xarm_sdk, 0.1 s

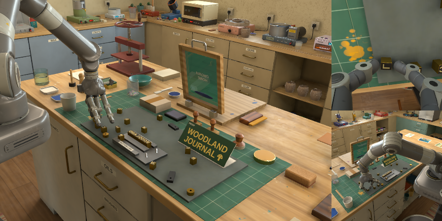R 569 204 43, -3 -4 -100, -36 -93 5, 26, tips 0 -26 175, 30 122 159, 0 23 178, -30 124 157. Base. Camera -332 -832 693, 74 53 -42, 59 -81 2
arm.set_servo_cartesian([568.7, 204.1, 42.9, 177.0, 0.5, -21.4])
arm.set_gripper_position(143)
arm.move_thumb(0.0, -25.8, 175.5)
arm.move_index(30.3, 122.2, 159.2)
arm.move_middle(0.0, 23.2, 178.0)
arm.move_ring(-30.3, 124.5, 156.8)
base.move(0.0, 0.0, 0.0)

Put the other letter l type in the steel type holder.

arm.set_servo_cartesian([568.8, 204.4, 40.2, 177.1, 0.5, -21.4])
arm.move_thumb(0.0, -25.1, 175.3)
arm.move_index(30.3, 125.4, 156.1)
arm.move_middle(0.0, 22.9, 177.9)
arm.move_ring(-30.3, 123.8, 156.9)
